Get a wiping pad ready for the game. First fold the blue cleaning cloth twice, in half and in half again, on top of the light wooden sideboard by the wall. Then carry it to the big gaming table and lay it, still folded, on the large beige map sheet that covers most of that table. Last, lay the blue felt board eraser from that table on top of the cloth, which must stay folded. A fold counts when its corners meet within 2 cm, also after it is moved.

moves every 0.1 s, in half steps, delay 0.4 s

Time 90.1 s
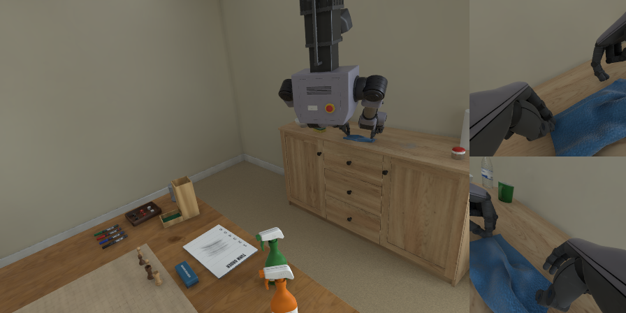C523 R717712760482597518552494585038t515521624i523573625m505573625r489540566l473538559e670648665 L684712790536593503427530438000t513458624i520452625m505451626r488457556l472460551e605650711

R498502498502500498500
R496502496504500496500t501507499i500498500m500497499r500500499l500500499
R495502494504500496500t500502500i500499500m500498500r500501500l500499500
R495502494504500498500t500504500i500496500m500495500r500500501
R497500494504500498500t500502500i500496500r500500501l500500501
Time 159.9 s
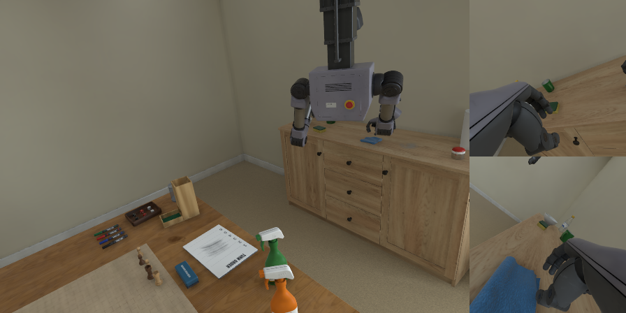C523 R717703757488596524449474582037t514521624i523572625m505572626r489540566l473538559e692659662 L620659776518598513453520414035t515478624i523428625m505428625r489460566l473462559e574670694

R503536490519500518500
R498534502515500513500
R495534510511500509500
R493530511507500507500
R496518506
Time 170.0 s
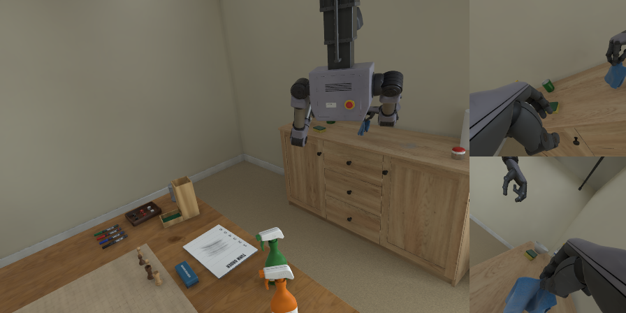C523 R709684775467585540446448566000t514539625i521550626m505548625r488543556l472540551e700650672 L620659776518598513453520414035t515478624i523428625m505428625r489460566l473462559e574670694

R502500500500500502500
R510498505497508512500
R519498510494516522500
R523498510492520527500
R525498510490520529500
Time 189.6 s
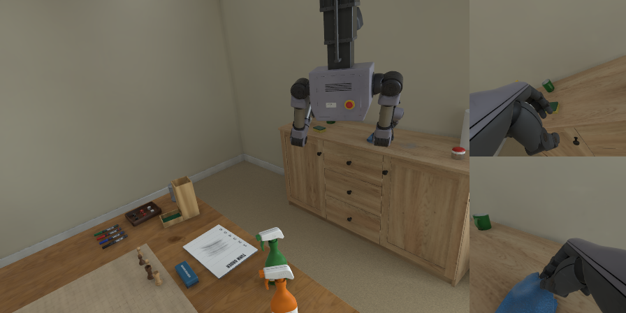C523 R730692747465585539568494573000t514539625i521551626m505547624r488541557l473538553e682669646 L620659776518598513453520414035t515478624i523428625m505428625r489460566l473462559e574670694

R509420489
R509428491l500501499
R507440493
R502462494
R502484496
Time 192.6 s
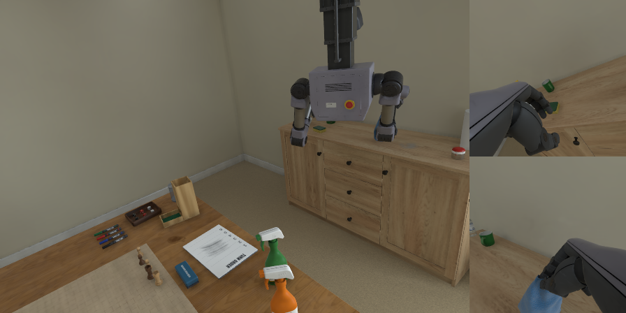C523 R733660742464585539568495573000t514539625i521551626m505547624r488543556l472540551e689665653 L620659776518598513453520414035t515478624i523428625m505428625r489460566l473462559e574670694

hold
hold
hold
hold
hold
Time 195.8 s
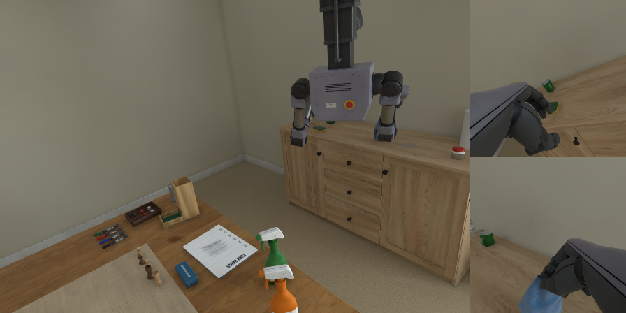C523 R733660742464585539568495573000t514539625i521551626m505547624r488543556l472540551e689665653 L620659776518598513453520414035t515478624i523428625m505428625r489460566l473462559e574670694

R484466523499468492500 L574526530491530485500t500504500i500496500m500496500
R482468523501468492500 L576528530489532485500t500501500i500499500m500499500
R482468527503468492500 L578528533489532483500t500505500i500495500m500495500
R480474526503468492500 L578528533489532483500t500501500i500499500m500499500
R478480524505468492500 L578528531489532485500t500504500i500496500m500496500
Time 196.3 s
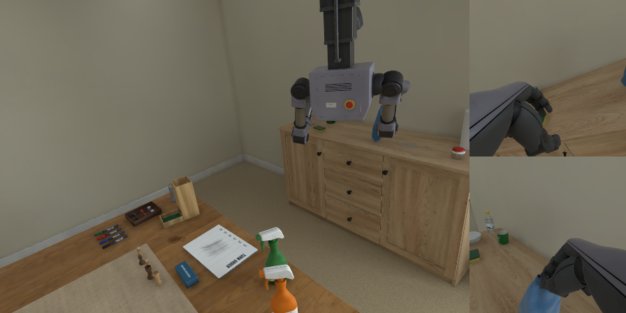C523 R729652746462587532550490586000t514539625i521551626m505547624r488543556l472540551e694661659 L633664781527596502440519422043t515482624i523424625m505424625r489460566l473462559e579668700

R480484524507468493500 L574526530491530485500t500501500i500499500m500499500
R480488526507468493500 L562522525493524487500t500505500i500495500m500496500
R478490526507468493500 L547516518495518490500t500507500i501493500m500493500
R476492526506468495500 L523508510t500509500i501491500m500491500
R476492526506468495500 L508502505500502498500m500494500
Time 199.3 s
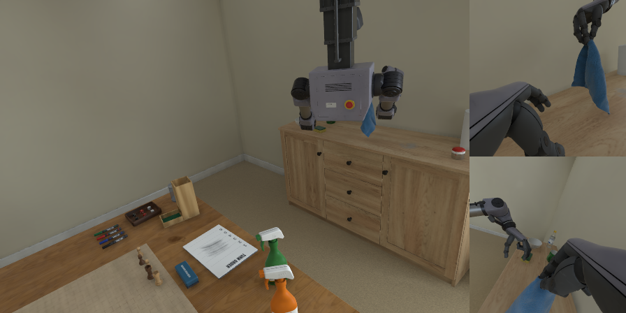C523 R713641765464593512467475591000t514540625i521551626m505546624r488543556l472540551e701642680 L664675792541587473416525451070t515496624i524411625m505411625r489460566l473462559e595656721

hold
hold
hold
hold
hold
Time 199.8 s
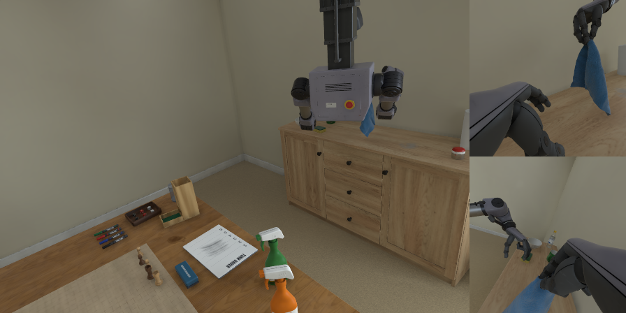C523 R713641765464593512467475591000t514540625i521551626m505546624r488543556l472540551e701642680 L664675792541587473416525451070t515496624i524411625m505411625r489460566l473462559e595656721

hold
hold
hold
hold
hold
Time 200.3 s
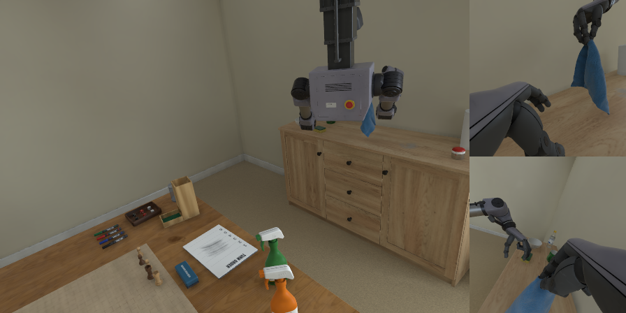C523 R713641765464593512467475591000t514540625i521551626m505546624r488543556l472540551e701642680 L664675792541587473416525451070t515496624i524411625m505411625r489460566l473462559e595656721

hold
hold
hold
hold
hold
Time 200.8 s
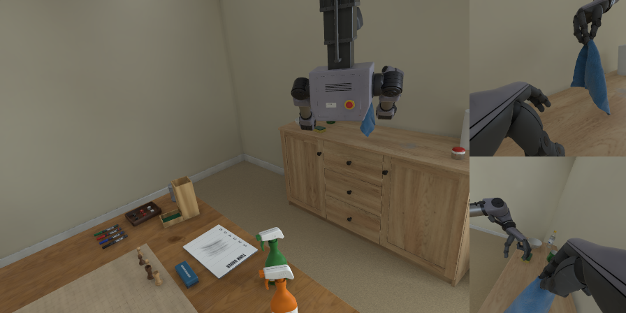C523 R713641765464593512467475591000t514540625i521551626m505546624r488543556l472540551e701642680 L664675792541587473416525451070t515496624i524411625m505411625r489460566l473462559e595656721

hold
hold
hold
hold
hold
hold
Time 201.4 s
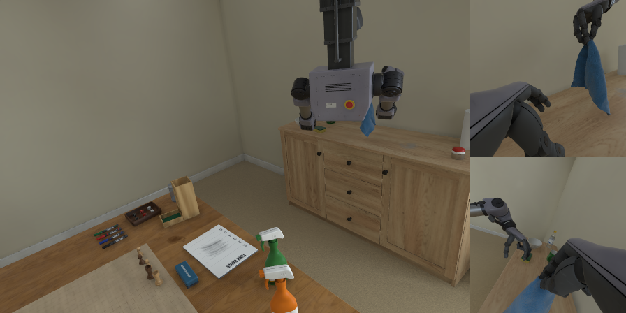C523 R713641765464593512467475591000t514540625i521551626m505546624r488543556l472540551e701642680 L664675792541587473416525451070t515496624i524411625m505411625r489460566l473462559e595656721

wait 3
R496500506500498500500 L523502508494498496500t500499500i500501500m500501500
R489500513502496500500 L547502516489494491500t500498500m500502500
R487498517502494498500 L562500521485492489500t500495500
R487498515502494498500 L565500519485492489500t500491500i500503500m500504500r500500498l500500499
R485498515502494500500 L567502520485492489500t500499500m500501500r500501500l500500501
R485500515502494500500 L566502522485492489500t500496500i500503500m500503500r500500499l500501500
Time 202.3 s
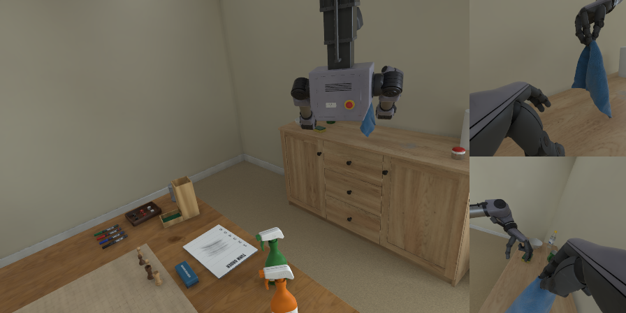C523 R712641766464593512466475591000t514540625i521551626m505546624r488543556l472540551e701642680 L667675793543585471417525450069t515495624i524411625m505411625r489460566l473462559e597655721

R487500515502496498500 L564502521485492489500t500502500m500501500r500500501l500500501
R487500515502496498500 L564502521485492489500
R485500515502494500500 L557502519487492489500i500501500
R487498515504494500500 L545500514491494491500
R491500509 L523502508494496496500
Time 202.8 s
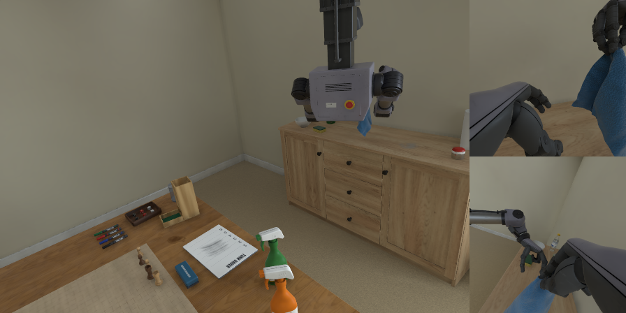C523 R708641770464593512461474588000t514540625i521551626m505546624r488543556l472540551e699639683 L685675798554575463424525440060t515490624i524414625m505415625r489460565l473463559e608645728

L508502503498498500500
hold
L500500500
hold
hold
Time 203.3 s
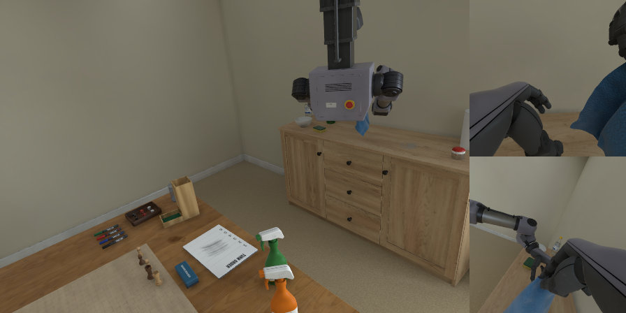C523 R705641773464592512458472586000t514540625i521551626m505546624r488543556l472540551e697637685 L697675802561567459429525435061t515491624i524415625m505415625r489460566l473462560e616630736

hold
hold
hold
hold
hold
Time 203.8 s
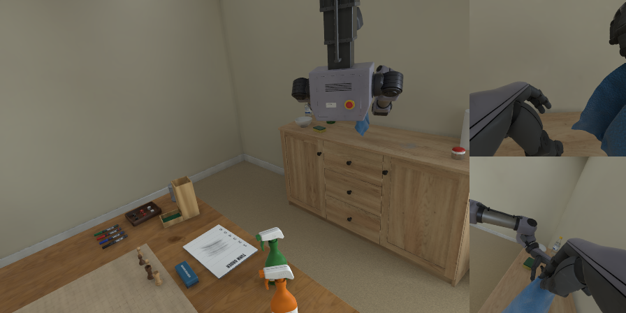C523 R705641773464592512458472586000t514540625i521551626m505546624r488543556l472540551e697637685 L697675802561568459429525434061t515491624i524415625m505415625r489460566l473462560e616630736

hold
hold
hold
hold
hold
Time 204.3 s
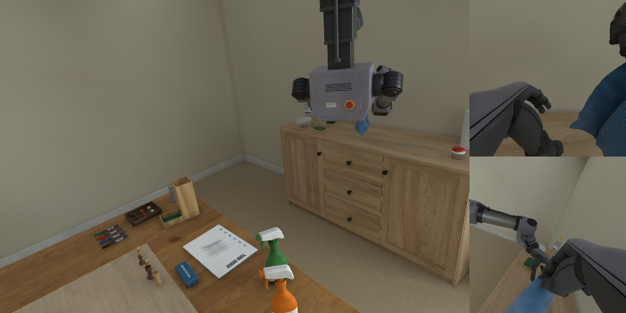C523 R705641773464592512458472586000t514540625i521551626m505546624r488543556l472540551e697637685 L697675802561568459429525434061t515491624i524415625m505415625r489460566l473462560e616630736

hold
hold
hold
hold
hold
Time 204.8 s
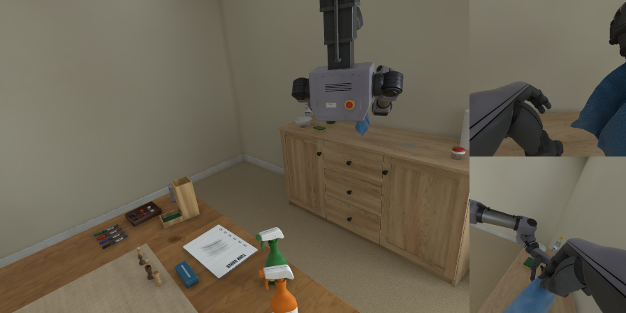C523 R705641773464592512458472586000t514540625i521551626m505546624r488543556l472540551e697637685 L697675802561568459429525434061t515491624i524415625m505415625r489460566l473462560e616630736

hold
hold
hold
hold
hold
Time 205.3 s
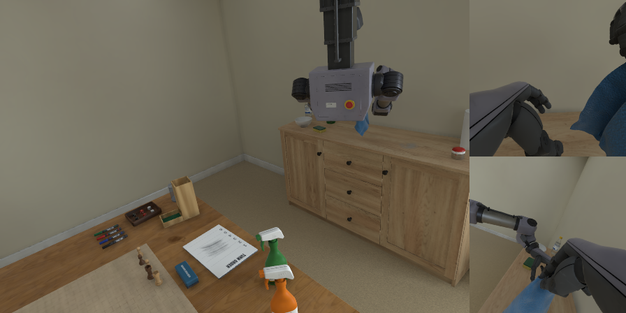C523 R705641773464592512458472586000t514540625i521551626m505546624r488543556l472540551e697637685 L697675802561568459429525434061t515491624i524415625m505415625r489460566l473462560e616630736

hold
hold
hold
hold
hold
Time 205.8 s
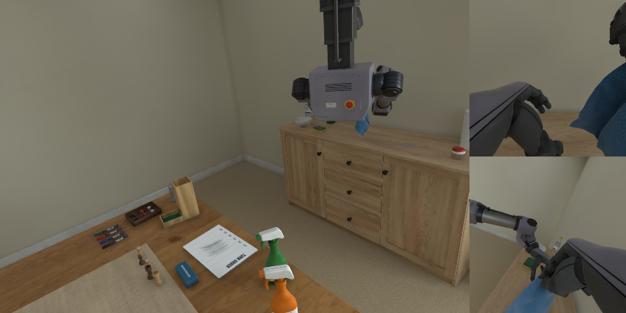C523 R705641773464592512458472586000t514540625i521551626m505546624r488543556l472540551e697637685 L697675802561568459429525434061t515491624i524415625m505415625r489460566l473462560e616630736

hold
hold
hold
hold
hold
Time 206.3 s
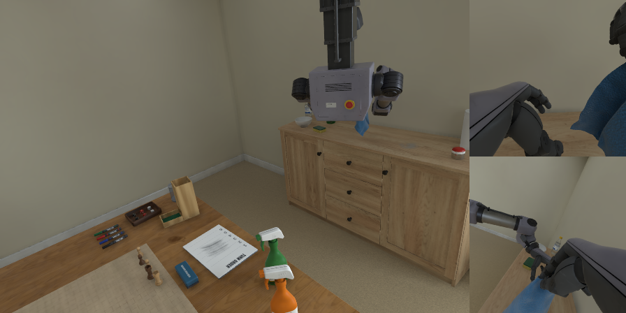C523 R705641773464592512458472586000t514540625i521551626m505546624r488543556l472540551e697637685 L697675802561568459429525434061t515491624i524415625m505415625r489460566l473462560e616630736

hold
hold
hold
hold
hold
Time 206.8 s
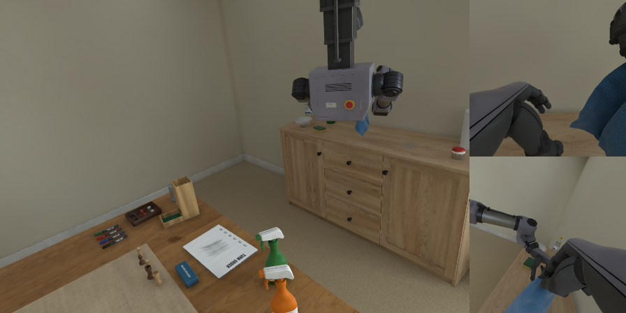C523 R705641773464592512458472586000t514540625i521551626m505546624r488543556l472540551e697637685 L697675802561568459429525434061t515491624i524415625m505415625r489460566l473462560e616630736

hold
L515500487498500502500t500499500m500501500
L530502476t500496500i500504500m500504500
L539504469498500504500t500495500i500505500m500505500
L537504471498500504500t500495500i500505500m500505500
L534502473496500504500t500496500i500505500m500505500
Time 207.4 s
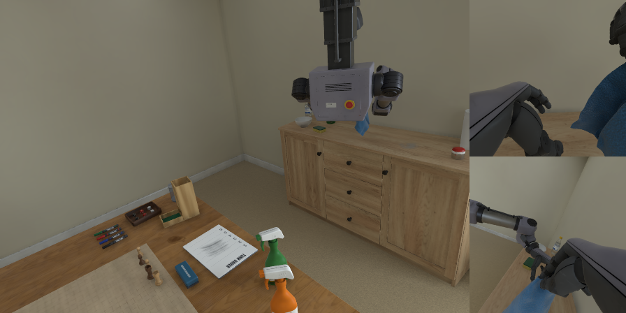C523 R705641773464592512458472586000t514540625i521551626m505546624r488543556l472540551e697637685 L697675802561568459429525434061t515491624i524415625m505415625r489460566l473462560e616630736

L534502473496500504500t500497500i500502500m500502500
L537502471t501487498i499507499m500506498r500500498l500500498
L532504475498500504500t500499500i500502500m500502500r500500501l500500499
L519502484t500501500m500501500r500500501
Lt500492499i500505499m500505499r500500499
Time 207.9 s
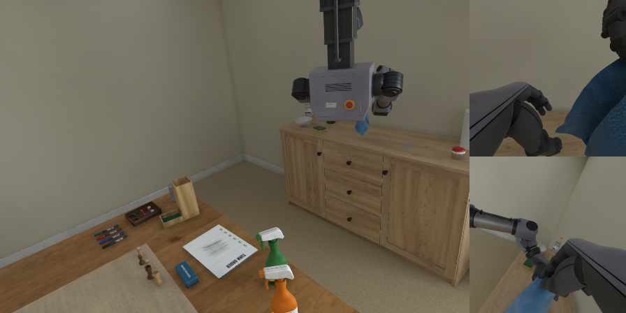C523 R705641773464592512458472586000t514540625i521551626m505546624r488543556l472540551e697637685 L705676795559568457428521434049t515486624i523421625m505421625r489460566l473462560e621633731

Lt500500501i500501500m500501500r500499500l500500501
Lt500495500i500503500m500502500r500500499
Lt500505501i500498501m500498501r500500501
Lt499500500i500501500m500500501
L502502500t500499500
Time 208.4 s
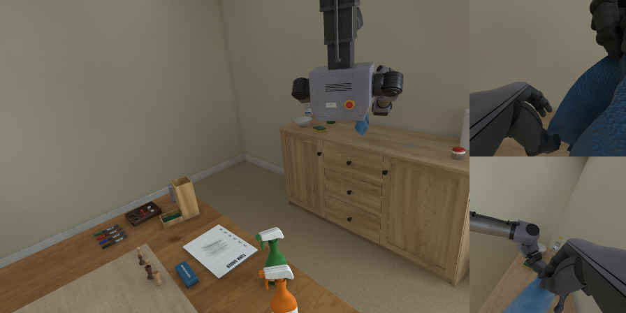C523 R705641773464592512458472586000t514540625i521551626m505546624r488543556l472540551e697637685 L712676789557569456427518433040t515480624i523425625m505426625r489460566l473462559e625633727

L504504500t500492498i500504499m500503499r500500499l500500499
L502506498t500498500i500503500m500503500r500501500l500501500
L500508494t500497500i500504500m500505500r500500501l500501500
L499508492500500498500t500499501r500500501l500500501
L501508492i500504500m500505500
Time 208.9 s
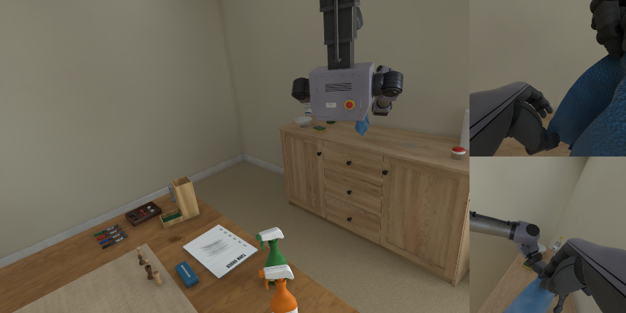C523 R705641773464592512458472586000t514540625i521551626m505546624r488543556l472540551e697637685 L712677789557569456428518433035t515478624i523428625m505427625r489460566l473462560e625633728

L499510492t500497500i500504500m500505500
L501508492t500496500i500504500m500505500
L499506494t500496500i500504500m500505500
L496504496t500496500i500504500m500505500
L496502498t500496500i500504500m500505500
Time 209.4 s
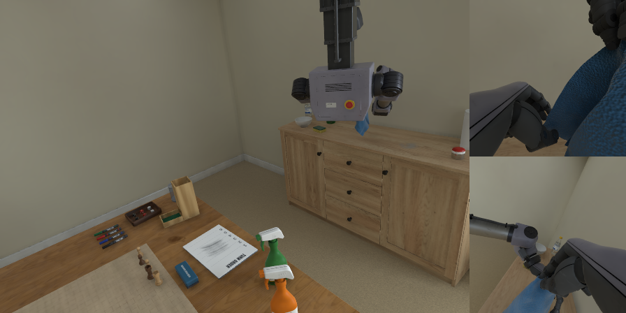C523 R705641773464592512458472586000t514540625i521551626m505546624r488543556l472540551e697637685 L712679788558568456428518433025t515473624i522433625m505433625r489460566l473463560e625634727

L498502496t500496500i500504500m500505500
L498502496t500496500i500504500m500505500
L498502496t500496500i500504500m500505500
Lt500496500i500504500m500505500
Lt500496500i500504500m500505500
